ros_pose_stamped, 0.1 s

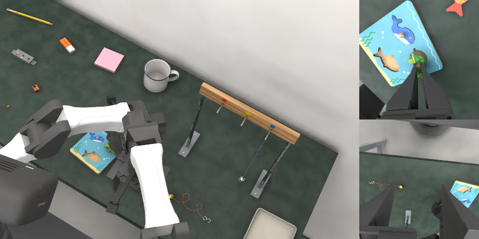R 260 -87 1022, 0 -2 -100, 0 100 -2, 75. L 440 77 836, -10 16 -98, 84 -52 -17, 7. Camera -175 -299 2251, 49 15 -86, 49 -86 13
right_pose: {position: {x: 0.2602, y: -0.0873, z: 1.0220}, orientation: {x: -0.002, y: 1.000, z: -0.012, w: 0.001}}
right_gripper: {position: 0.0750}
left_pose: {position: {x: 0.4403, y: 0.0767, z: 0.8363}, orientation: {x: -0.871, y: -0.482, z: 0.003, w: 0.095}}
left_gripper: {position: 0.0073}

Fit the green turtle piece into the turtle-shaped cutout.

left_pose: {position: {x: 0.4410, y: 0.0789, z: 0.8328}, orientation: {x: -0.872, y: -0.480, z: -0.002, w: 0.098}}
left_gripper: {position: 0.0061}
